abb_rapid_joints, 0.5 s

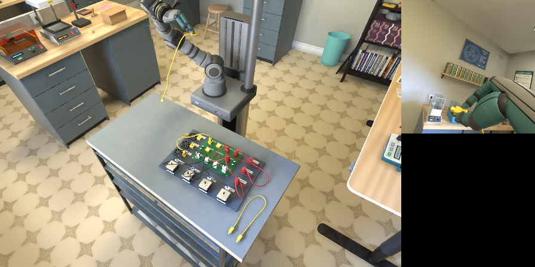R joints 56 53 130 65 -15 66 -2, 397 151 1392, -12 77 -63, 53 59 61, 1, tips 14 29 105, 13 49 106, 6 38 53. Torso joints 507. Base. Camera 1009 695 1758, -51 -45 -73, -62 79 -5
MoveAbsJ [56.1,53.1,130.1,64.8,-14.8,65.8,-1.9], vmax, fine, tool0;
g_MoveTo 1.1;
Set_thumb [14.0,29.4,104.8];
Set_index [13.3,48.5,105.8];
Set_middle [5.7,37.6,52.7];
Set_torso [507.4];
Set_base [0.0,0.0,0.0];

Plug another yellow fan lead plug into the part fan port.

g_MoveTo 0.1;
Set_thumb [14.3,39.6,101.5];
Set_index [15.2,37.7,101.9];
Set_middle [5.7,37.8,53.4];
Set_base [0.0,-36.7,0.0];
